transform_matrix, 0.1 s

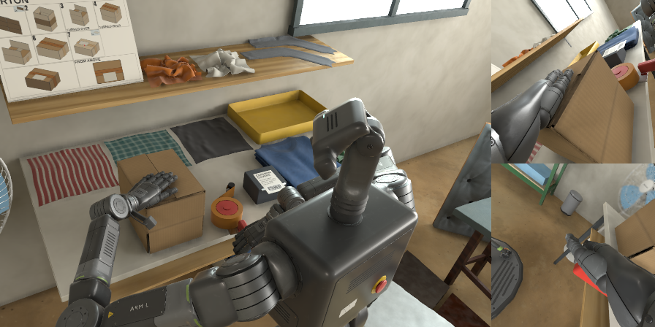R 301 -85 783, -2 7 -100, 20 98 6, 0, tips 65 95 80, 23 80 105, 5 84 111, -14 78 106, -31 68 91. L 514 137 939, 20 -40 -89, -41 80 -45, 31, tips 54 -104 75, 27 -146 92, 4 -154 102, -18 -146 97, -40 -123 85. Base. Camera -303 562 1805, 59 -54 -60, -62 -78 10
right matrix: -0.980 0.196 -0.016 0.301 0.194 0.979 0.068 -0.085 0.029 0.063 -0.998 0.783; gripper: 0.000; thumb: 0.065 0.095 0.080; index: 0.023 0.080 0.105; middle: 0.005 0.084 0.111; ring: -0.014 0.078 0.106; little: -0.031 0.068 0.091
left matrix: -0.892 -0.406 0.199 0.514 -0.452 0.798 -0.399 0.137 0.003 -0.446 -0.895 0.939; gripper: 0.031; thumb: 0.054 -0.104 0.075; index: 0.027 -0.146 0.092; middle: 0.004 -0.154 0.102; ring: -0.018 -0.146 0.097; little: -0.040 -0.123 0.085
base: 0.000 0.000 0.000

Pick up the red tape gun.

right matrix: -0.980 0.196 -0.042 0.300 0.198 0.979 -0.048 -0.092 0.032 -0.056 -0.998 0.784; thumb: 0.064 0.096 0.080; middle: 0.005 0.084 0.112; ring: -0.014 0.079 0.106; little: -0.032 0.068 0.091
left matrix: -0.892 -0.408 0.193 0.514 -0.452 0.802 -0.391 0.137 0.005 -0.436 -0.900 0.936; gripper: 0.029; thumb: 0.054 -0.104 0.076; index: 0.026 -0.143 0.096; middle: 0.004 -0.152 0.104; ring: -0.018 -0.144 0.098; little: -0.040 -0.123 0.086
